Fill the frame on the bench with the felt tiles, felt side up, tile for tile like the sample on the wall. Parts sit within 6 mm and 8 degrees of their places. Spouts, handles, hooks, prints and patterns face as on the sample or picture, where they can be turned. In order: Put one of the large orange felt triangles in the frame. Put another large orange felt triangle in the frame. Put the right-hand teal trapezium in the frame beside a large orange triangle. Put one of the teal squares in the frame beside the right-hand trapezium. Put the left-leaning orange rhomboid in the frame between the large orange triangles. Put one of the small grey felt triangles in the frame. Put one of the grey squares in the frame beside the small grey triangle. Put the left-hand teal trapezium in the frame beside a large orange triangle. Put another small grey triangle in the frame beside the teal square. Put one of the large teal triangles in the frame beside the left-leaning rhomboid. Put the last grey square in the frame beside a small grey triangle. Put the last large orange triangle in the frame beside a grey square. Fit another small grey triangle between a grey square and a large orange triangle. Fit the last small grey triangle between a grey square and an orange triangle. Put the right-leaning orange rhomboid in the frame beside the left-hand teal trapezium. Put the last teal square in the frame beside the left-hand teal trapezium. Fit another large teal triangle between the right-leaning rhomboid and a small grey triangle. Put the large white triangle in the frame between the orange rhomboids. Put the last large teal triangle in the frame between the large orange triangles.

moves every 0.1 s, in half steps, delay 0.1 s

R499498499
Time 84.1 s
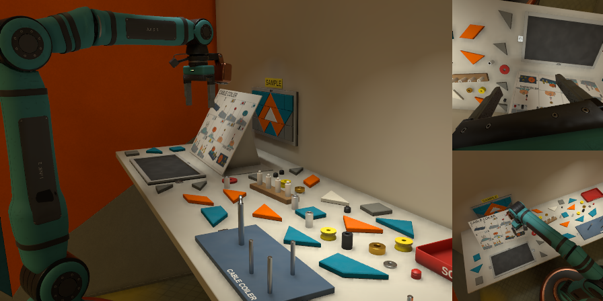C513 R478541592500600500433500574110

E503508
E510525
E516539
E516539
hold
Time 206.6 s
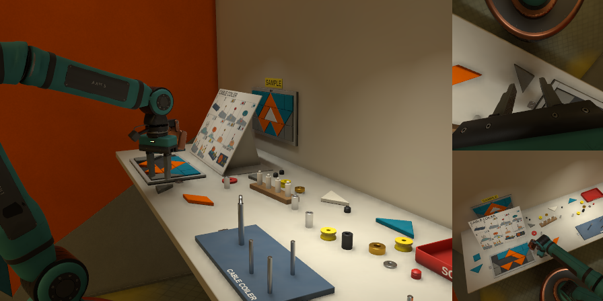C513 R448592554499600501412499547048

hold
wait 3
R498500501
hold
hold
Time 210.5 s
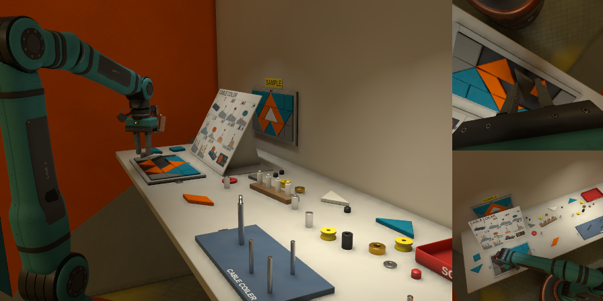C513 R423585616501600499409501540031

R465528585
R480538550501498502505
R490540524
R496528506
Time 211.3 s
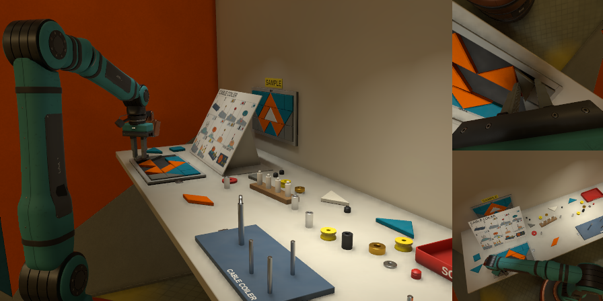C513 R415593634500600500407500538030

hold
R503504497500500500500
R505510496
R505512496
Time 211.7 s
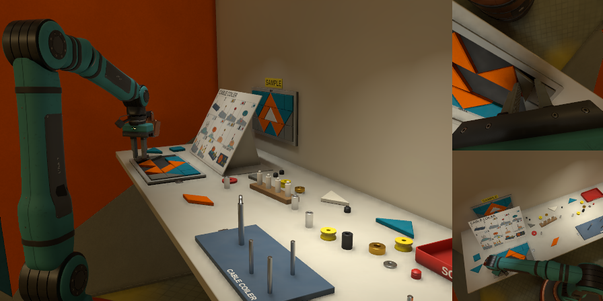C513 R416593634500600500407500538029

R503510497500498500500
R501506497
R501504497500500500512
R499502498500500500500
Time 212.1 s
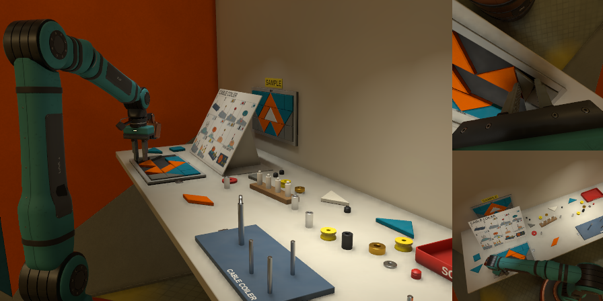C513 R416595633500600500407500537029

hold
hold
hold
hold
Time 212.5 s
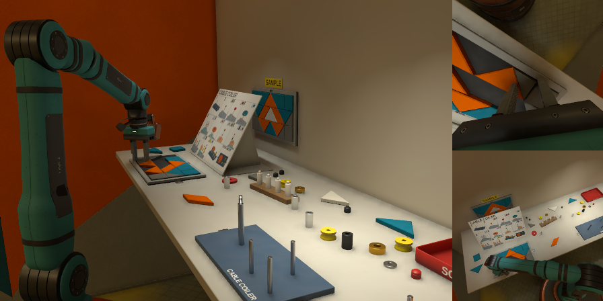C513 R416596633500600500407500537041

hold
hold
R500496496
hold
hold
R501498497
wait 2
R501478497
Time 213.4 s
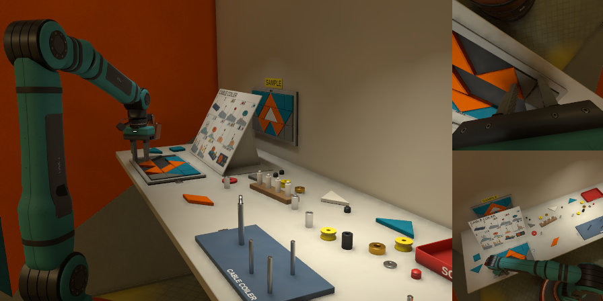C513 R417596633500600500407500537041

R500458496
R501440482501504502500
R503438464502508506460
R507452428504516509500
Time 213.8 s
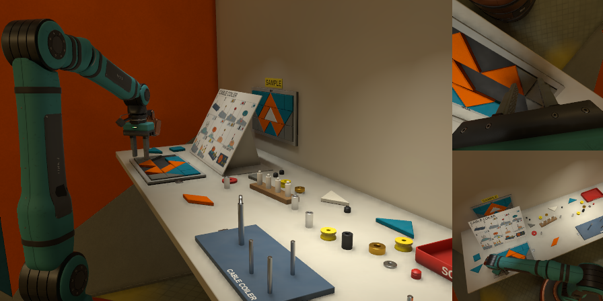C513 R417591633500600500407500538041

R513472397508522514500
R520490370509528516500
R527496357511530517500
R534498355512532518500
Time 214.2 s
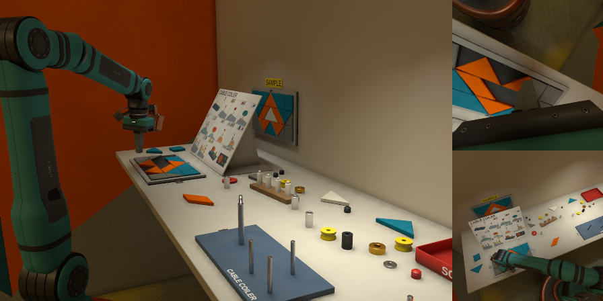C513 R419585618493600504413492548000

R541498357512532519500
R551498366511532517500
R559498375512530516500
R567498387513530513500
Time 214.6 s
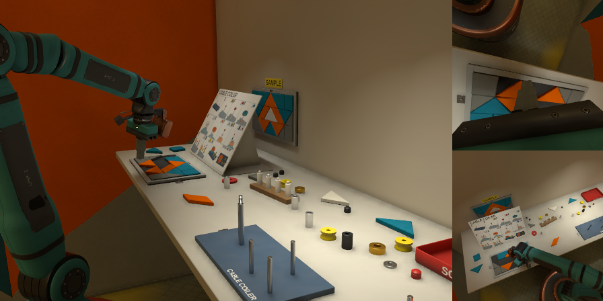C513 R426585593484598514425478563000

R574498400514528512500
R583498411513526510500
R597498423510526509500
R611496434511524509500
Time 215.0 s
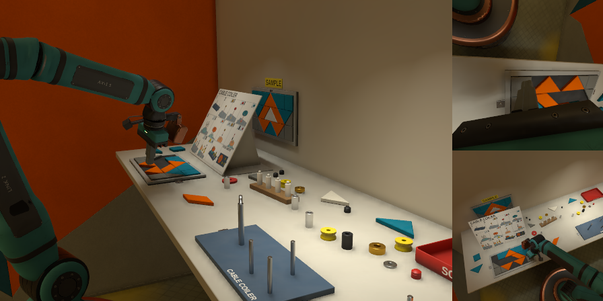C513 R440585574479594527441466573000

R626498449509520507500
R640498463506514505500
R650500481
R656498498
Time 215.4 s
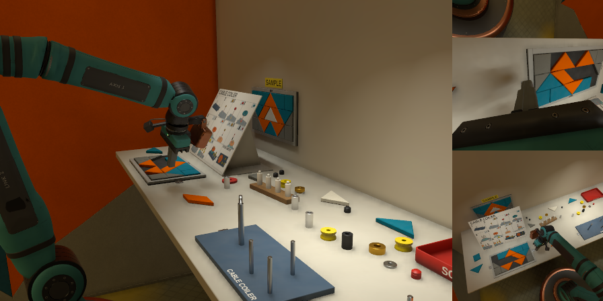C513 R461584565478591535451459577000

R656500515
R653500530
R649500541
R645498551
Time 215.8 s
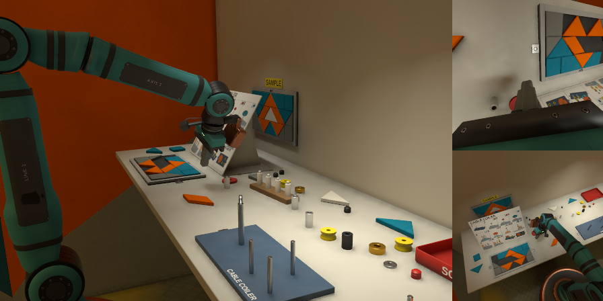C513 R484584567478591535452459577000

R639498557
R631500561
R608514554
R581528544
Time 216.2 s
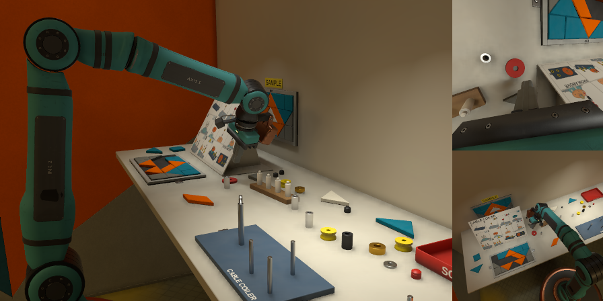C513 R509584576478591534451459577000

R545540526
R520540513
R503530502
hold
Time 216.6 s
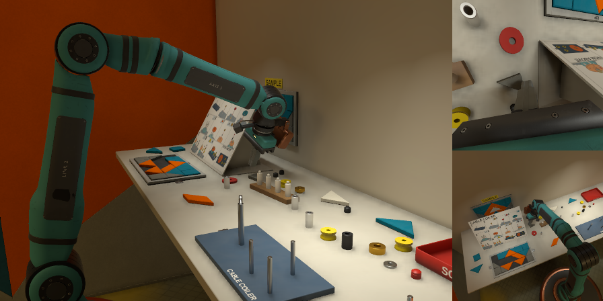C513 R520591582478591534451459577000

hold
hold
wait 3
R496498502
hold
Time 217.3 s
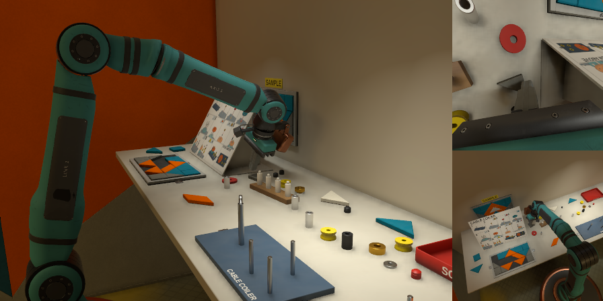C513 R520593582478591535451459577000

hold
hold
hold
R497508501
R497518501
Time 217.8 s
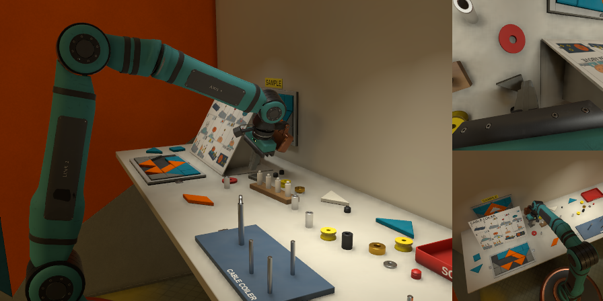C513 R520593582478591534451459577000

R497522501
R497520501
R497514501
R498508499
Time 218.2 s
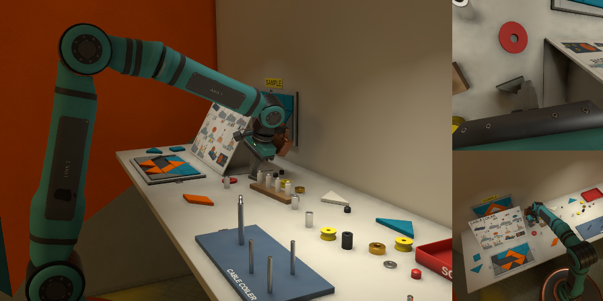C513 R520596583478591535451459577000

R503506495
R509504489
R517502480
R523502472
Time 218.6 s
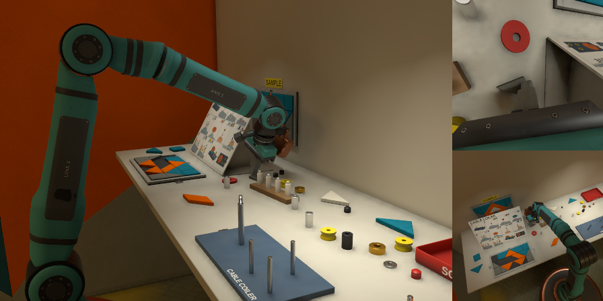C513 R521597582478591535451459577000

R526504467
R527504465
R527504465
R529502466
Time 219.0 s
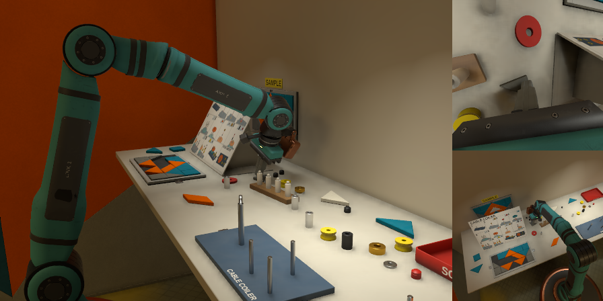C513 R525597576478591535451459577000

R529502466
R529502466
R527502465
R526502467
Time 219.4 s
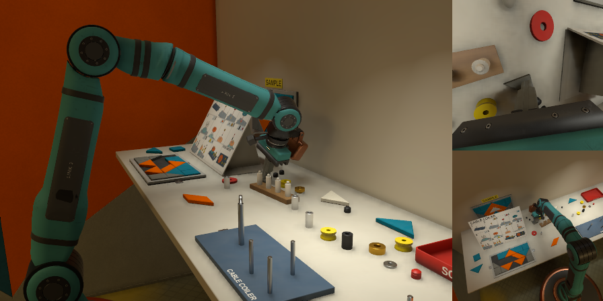C513 R530597571478591535451459577000

R523504472
R516502479
R510494485
R503484492
